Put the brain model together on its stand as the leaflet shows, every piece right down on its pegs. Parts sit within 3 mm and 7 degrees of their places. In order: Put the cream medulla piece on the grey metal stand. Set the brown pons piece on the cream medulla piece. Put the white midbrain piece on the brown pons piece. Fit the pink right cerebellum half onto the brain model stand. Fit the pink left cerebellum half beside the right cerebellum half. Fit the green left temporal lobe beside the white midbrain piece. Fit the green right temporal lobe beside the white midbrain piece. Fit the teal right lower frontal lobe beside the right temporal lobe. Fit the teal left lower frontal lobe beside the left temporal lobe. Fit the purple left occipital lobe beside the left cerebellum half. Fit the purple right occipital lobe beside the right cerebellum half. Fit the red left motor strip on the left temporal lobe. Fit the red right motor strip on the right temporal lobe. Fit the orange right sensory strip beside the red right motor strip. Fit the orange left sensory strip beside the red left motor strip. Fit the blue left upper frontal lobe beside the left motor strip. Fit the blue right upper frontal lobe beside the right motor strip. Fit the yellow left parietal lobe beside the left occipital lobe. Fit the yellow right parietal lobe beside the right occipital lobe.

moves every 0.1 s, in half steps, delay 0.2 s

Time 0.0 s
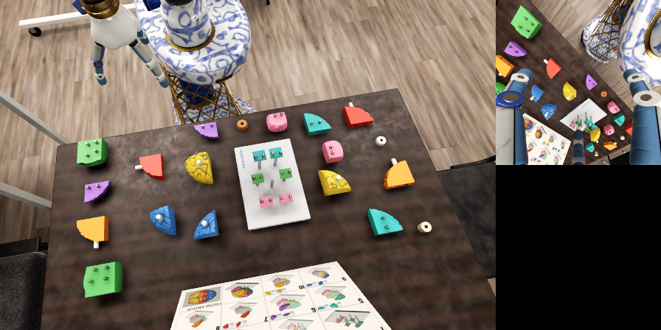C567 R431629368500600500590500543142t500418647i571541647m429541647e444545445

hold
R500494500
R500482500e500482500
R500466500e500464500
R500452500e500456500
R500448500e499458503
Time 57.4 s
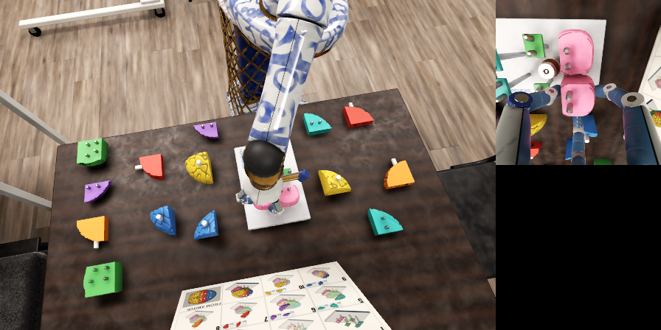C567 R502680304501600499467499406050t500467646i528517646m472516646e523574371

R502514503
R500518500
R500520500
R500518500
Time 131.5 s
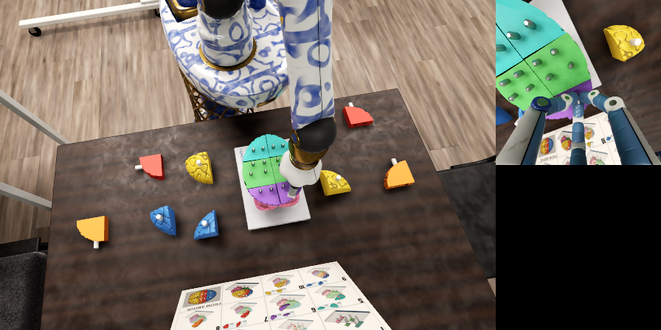C567 R521672310498600497567499425003t500491645i508505645m492505646e506544359

hold
Rt500519488i476488482m525485480
R500502500
Rm526485479
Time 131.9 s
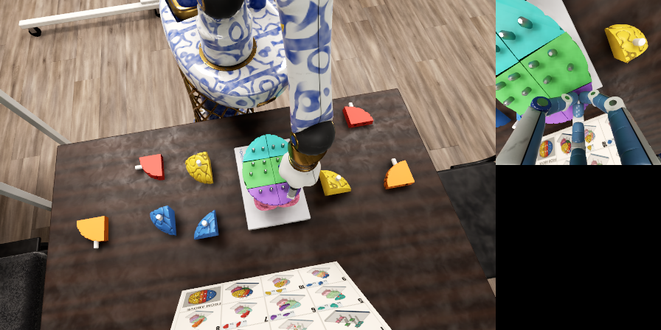C567 R521674310498600497567499425002t500491645i508505645m492505646e507545357

Ri476487482
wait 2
Rt500510495i487493492m514492491
R500500500t500501500i499500500m501500500
R500498500t500499500i501500500m499500500
R500498500t500498500i501501500m499501500
R500498500t500498499i501501499m499501499
R500494500t500498499i502501499m498501499
R500486500t500495500i504503500m495503500
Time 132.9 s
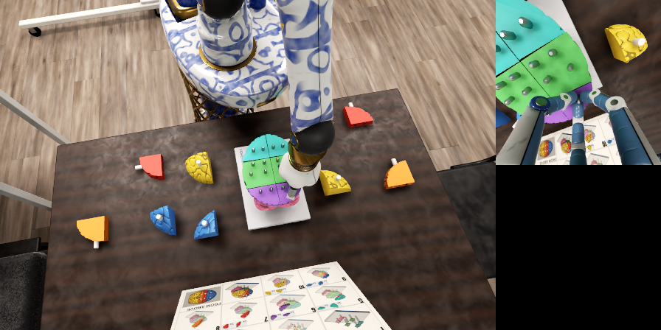C567 R521673310498600497567499425007t500489646i510506646m490506646e507545358

R501474502t500495501i504502501
R503448508500496500500
R508430516498486501500t500498501i502501501
R520436534496470501500
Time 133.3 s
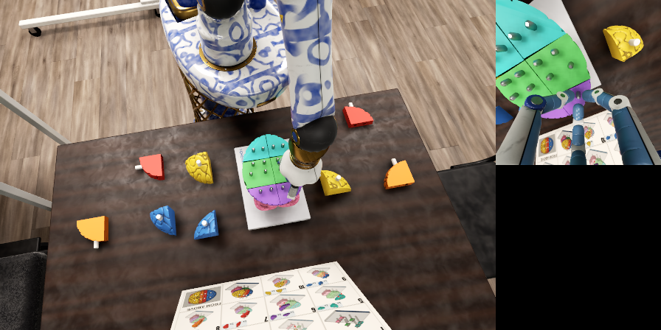C567 R522669310498600497567499426016t500484646i514508646m486508646e506543359

R534456555491454501500
R543488570489440502500t500499500
R549516578488434503500
R553534580487430506500
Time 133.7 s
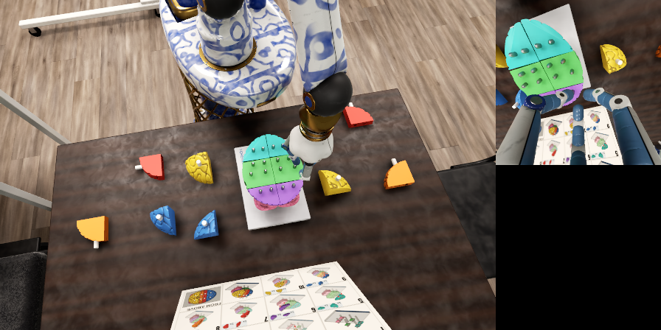C567 R527657319499600492584496446019t500483646i515509647m485509646e502535371

R555540583487428509500
R554542586487428509500
R553542585485428510500
R553542585486428512500
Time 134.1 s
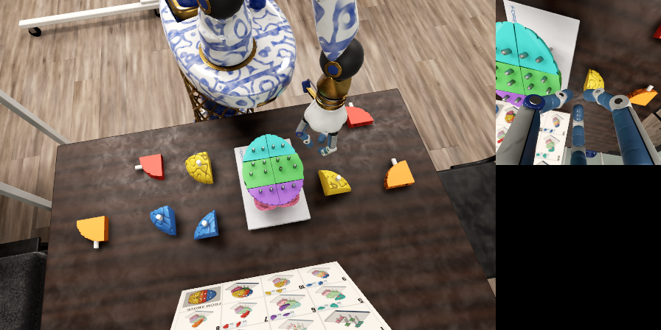C567 R538665336501598482600498495019t500482646i515509647m485509646e506534379

R553542587486430514500
R552540586484430515500
R553540585482430517500
R554542586482432519500e566550629
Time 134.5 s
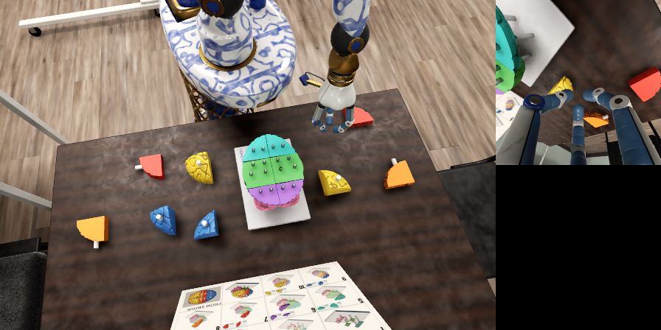C567 R550674353503596473588510546019t500482646i515509647m485509646e521538391

R554542586483432521500e551554625
R553540585481432522500e537552607
R552540583482432524500e527550588
R552540583482436524500e522548569
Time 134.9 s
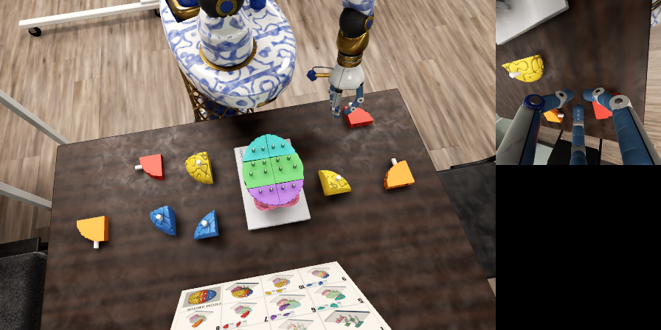C567 R562683371505593463552529580019t500482646i515509647m485509646e536548415

R547538579482440524500e520544552
R540532565485450522500e519538536
R530526550488462518500e515532523
R522518533492474513500e510522515
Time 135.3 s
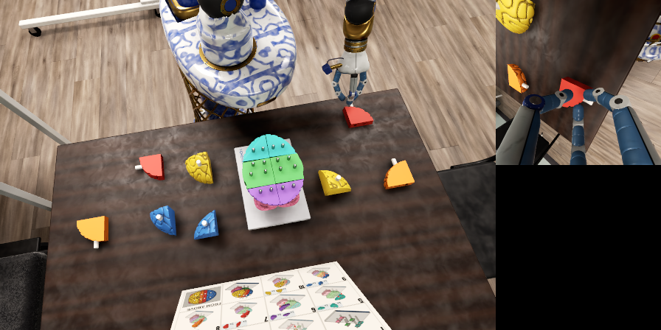C567 R572691388508588454505546589019t500482646i515509647m485509646e541558430

R513512520496484508500e506514508
R507506510499492503500e502506503
hold
hold
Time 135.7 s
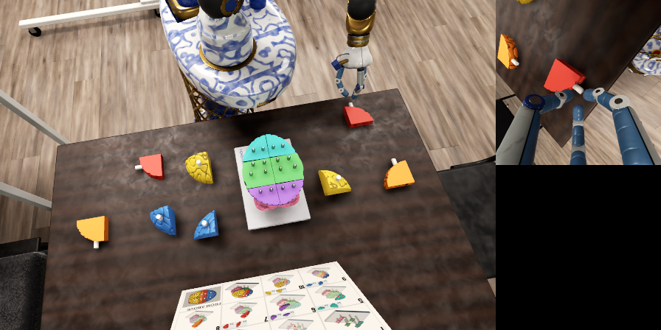C567 R577695394508586450485550585019t500482646i515509647m485509646e544564434

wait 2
Rt500482500i503502500m497502500
Rt500480501
Rt500480501
Rt500480500
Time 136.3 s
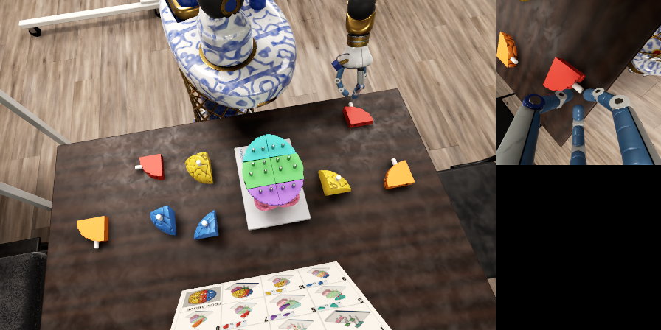C567 R577695394509587451485550585022t500479647i516509647m484509646e544564434

hold
hold
hold
hold
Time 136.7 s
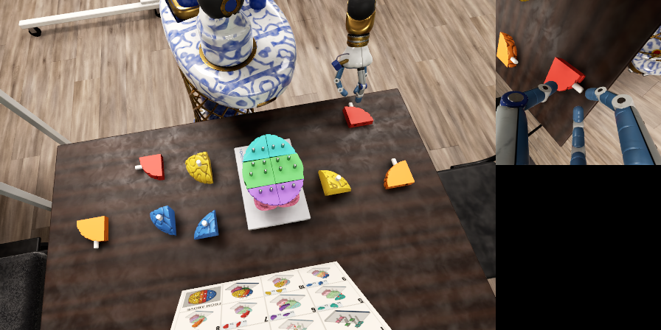C567 R577695394509587451485550585043t500453647i518511647m482511646e544564434

hold
R503510491
R504520481
R506526477
R505528478
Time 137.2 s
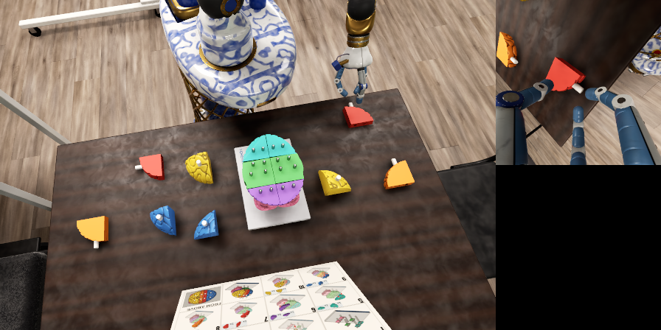C567 R577695393509587451485550585046t500449647i518511647m482511646e544564434

R503524483
R502518489
R501510494
hold
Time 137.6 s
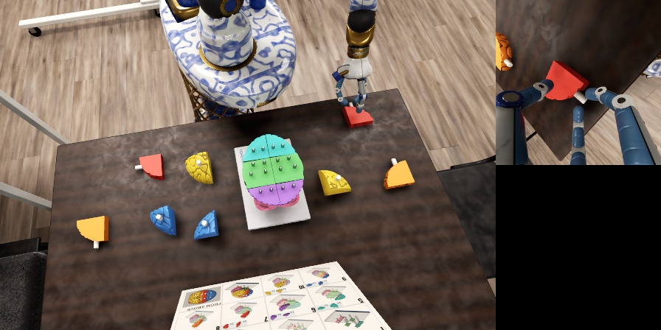C567 R578701389508587451485550585046t500449647i518511647m482511646e548570434

hold
Ri494496500m507496500
hold
hold
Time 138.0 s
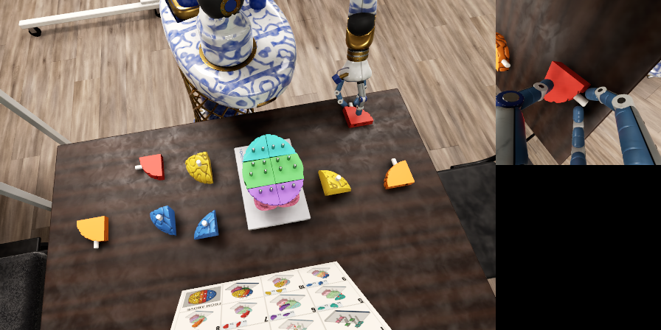C567 R578702388509587451485550585046t500449647i518511647m482511646e548571435

hold
Ri497499499
Ri495498499m503498500
Ri494498498m504498500
Ri493498498m505498499
Ri492498497m506499498
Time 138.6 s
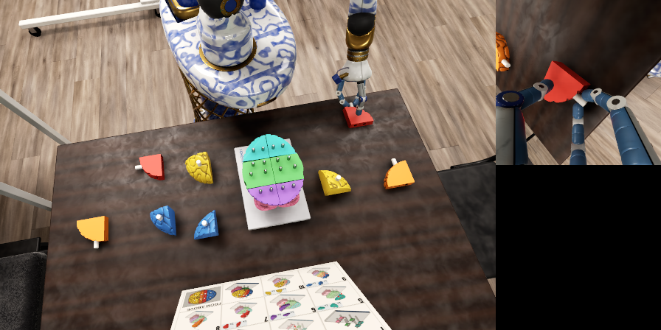C567 R578702388509587451485550585037t500449647i513507647m487507647e548571435

Rm507499497
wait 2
R499488496
R502472492
R503458483
R502452474
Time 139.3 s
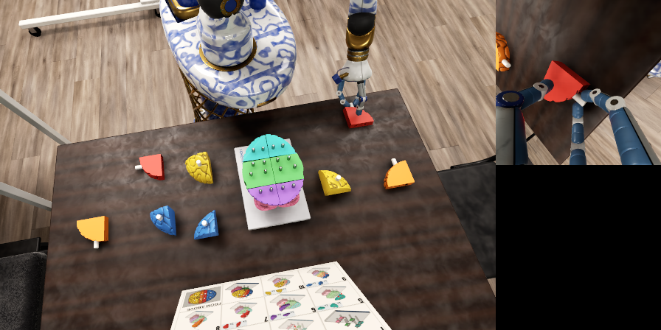C567 R578702388509587451485550585036t500449647i512506647m488506647e548571434

R504452466
R507456460
R509466451511500502500
R509474448522500505500
